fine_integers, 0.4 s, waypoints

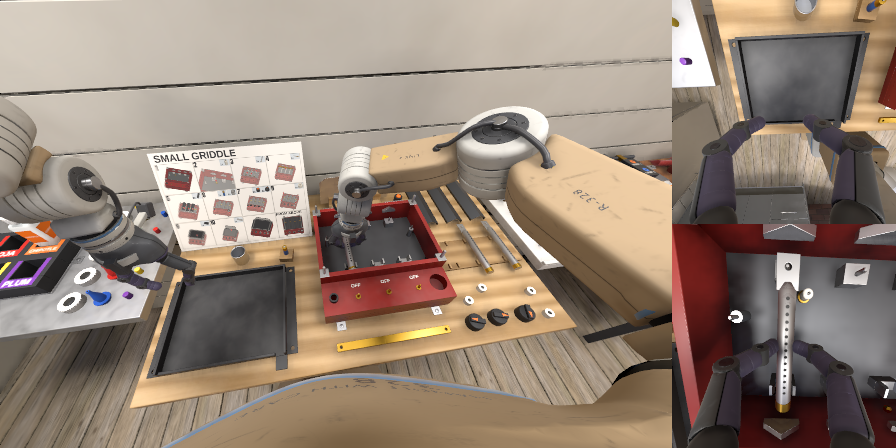R 462 -100 903, 20 0 -98, 0 -100 0, 13, tips 0 -13 145, 0 16 146. L 326 272 1054, 0 0 -100, 0 -100 0, 44, tips 0 31 146, 0 -30 147. Base. Camera 94 -10 1456, 63 -10 -77, -15 -99 0
46166,-10041,90273,31228,-27,3120,1260,0,-1330,14533,0,1589,14585,32581,27197,105361,-31415,-1,20,4430,0,3097,14595,0,-2993,14656,0,0,0

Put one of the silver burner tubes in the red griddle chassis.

46113,-10036,89373,31232,-21,3138,0,0,1043,13250,0,-1986,12509,32600,27204,105356,-31415,-1,2,4426,0,3068,14602,0,-3088,14626,-20,-6,-4
